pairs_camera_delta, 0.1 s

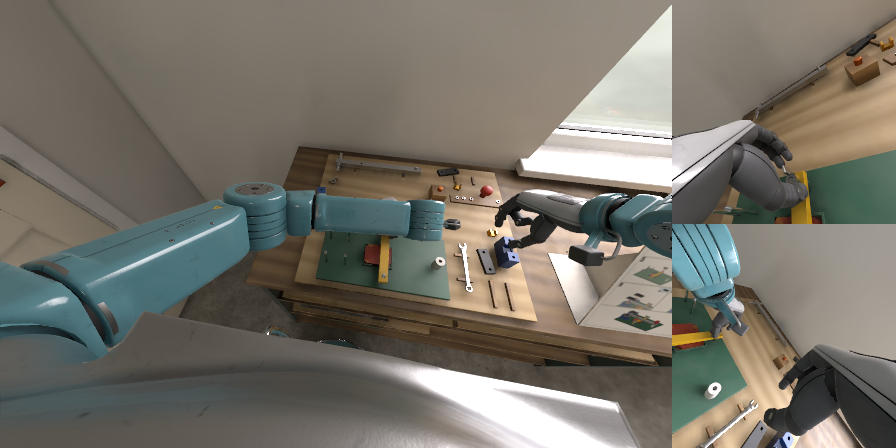R 344 16 450, 0 53 85, -18 -83 52, 19, tips 15 23 124, 15 71 126, 7 43 74. L 137 10 611, 0 54 84, 29 81 -51, 36, tips 20 -21 124, 24 -72 125, 6 -72 125. Base. Camera 588, 0 -53 -85

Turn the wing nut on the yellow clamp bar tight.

R: position x=+0 y=+0 z=+0 grip=+1 thumb thumb_x=+0 thumb_y=+0 thumb_z=+0 index index_x=+0 index_y=+1 index_z=+0 middle middle_x=+0 middle_y=+0 middle_z=+0 | L: position x=-14 y=+0 z=+0 rotation rx=+0.0 ry=-0.1 rz=+0.0 grip=+3 thumb thumb_x=-5 thumb_y=+4 thumb_z=+0 index index_x=+0 index_y=+0 index_z=+0 middle middle_x=+0 middle_y=+0 middle_z=+0 | base forward=+0 left=+0 turn_left=+0.0
